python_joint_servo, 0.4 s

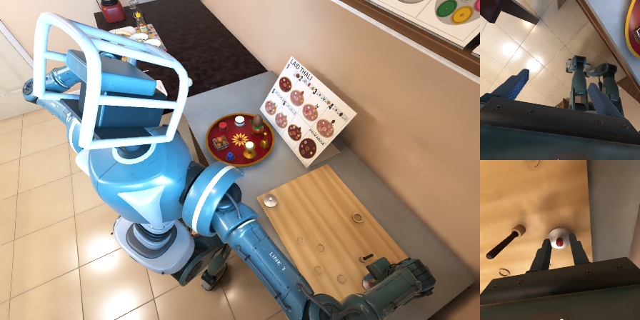R joints 83 114 -104 81 97 -71 -3, 162 -698 36, 0 1 -100, -53 -85 -1, 34. L joints 109 91 -79 140 -67 109 -128, 247 329 238, 0 0 -100, 0 -100 0, 110. Torso joints 337. Base. Camera -119 -392 848, 48 31 -82, 52 -85 -1
right.servo_j([1.452, 1.994, -1.811, 1.407, 1.687, -1.239, -0.054])
right.gripper.move(0.034)
left.servo_j([1.897, 1.593, -1.374, 2.436, -1.163, 1.905, -2.228])
left.gripper.move(0.110)
torso.move(0.337)
base.move(0.000, 0.000, 0.000)

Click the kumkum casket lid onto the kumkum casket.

right.servo_j([1.452, 1.994, -1.812, 1.409, 1.687, -1.236, -0.053])
right.gripper.move(0.000)
